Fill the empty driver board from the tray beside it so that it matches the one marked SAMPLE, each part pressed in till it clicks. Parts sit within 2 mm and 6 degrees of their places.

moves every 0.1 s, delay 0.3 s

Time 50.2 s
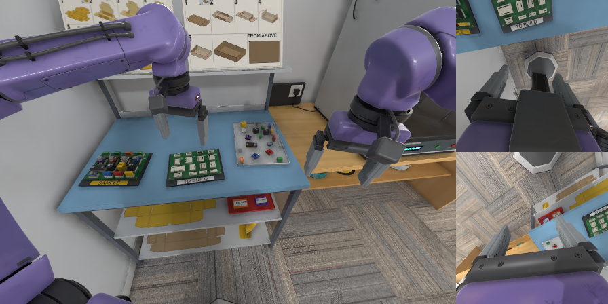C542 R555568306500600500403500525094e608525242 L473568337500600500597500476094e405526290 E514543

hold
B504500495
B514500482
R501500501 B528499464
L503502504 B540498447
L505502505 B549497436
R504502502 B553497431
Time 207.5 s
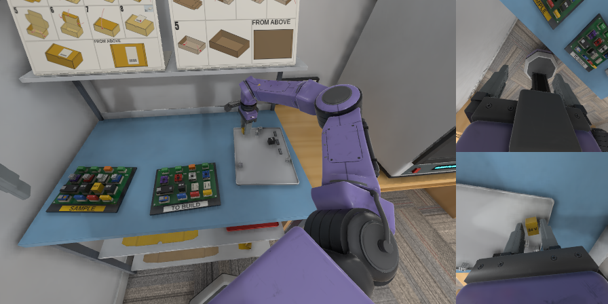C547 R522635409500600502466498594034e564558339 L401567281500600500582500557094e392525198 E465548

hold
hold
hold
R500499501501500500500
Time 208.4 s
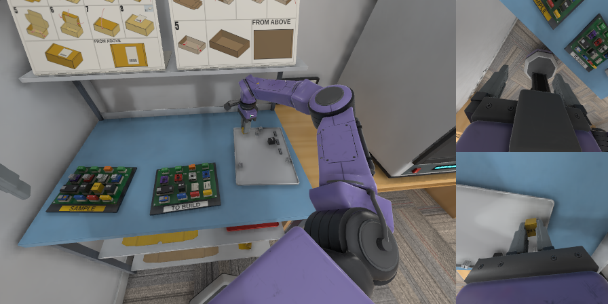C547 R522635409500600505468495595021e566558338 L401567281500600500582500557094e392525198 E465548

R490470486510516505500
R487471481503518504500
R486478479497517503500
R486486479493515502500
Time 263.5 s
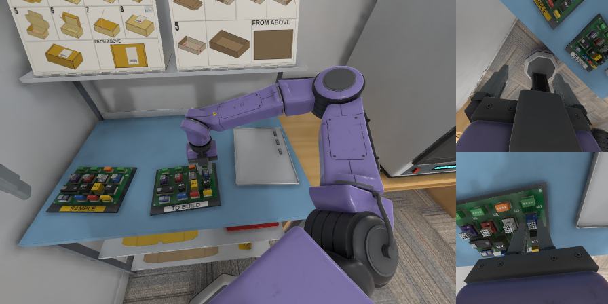C547 R480626344500600500599500515025e560545336 L401567281500600500582500557094e392525198 E465548

R538484523
R541493526
R541497525
R535500522
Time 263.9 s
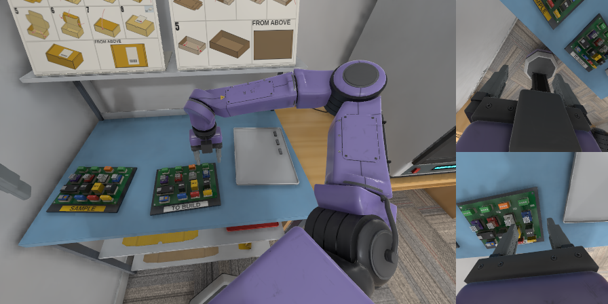C547 R488614349500600500599500515060e569543333 L401567281500600500582500557094e392525198 E465548

R527500516
R517501510
hold
R503500502
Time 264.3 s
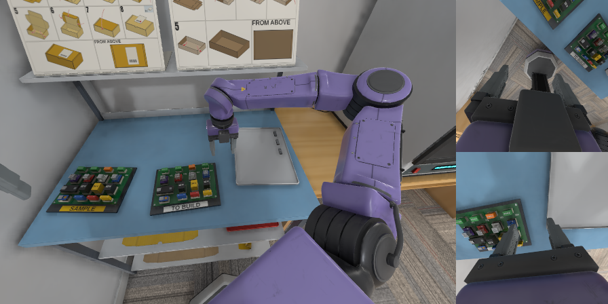C547 R499613356500600500599501515060e578547330 L401567281500600500582500557094e392525198 E465548

hold
hold
hold
hold
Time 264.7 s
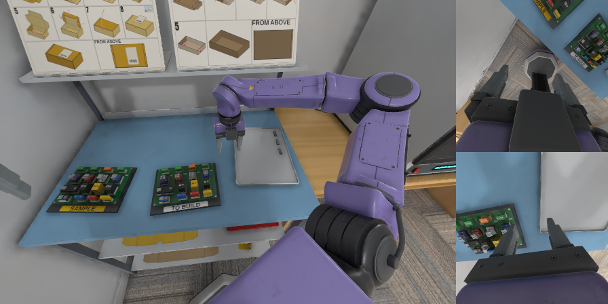C547 R502613358500600500599500515060e580547329 L401567281500600500582500557094e392525198 E465548

hold
hold
hold
hold
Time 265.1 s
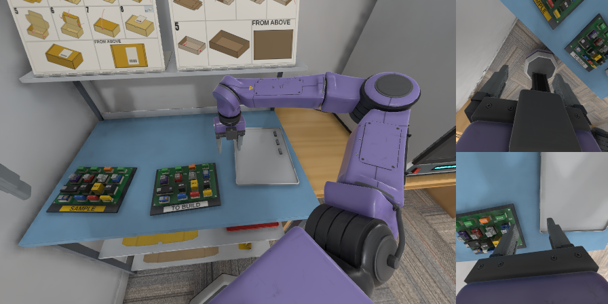C547 R502613358500600500599500515060e580547330 L401567281500600500582500557094e392525198 E465548

hold
hold
hold
hold
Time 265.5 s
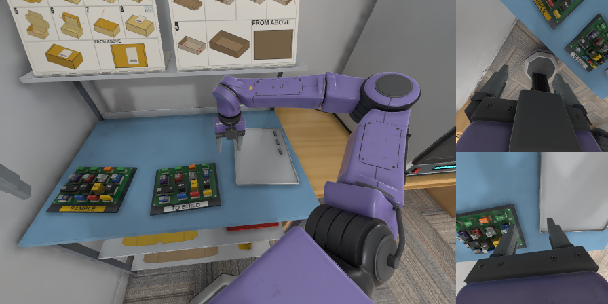C547 R502613358500600500599500515060e580547330 L401567281500600500582500557094e392525198 E465548

done
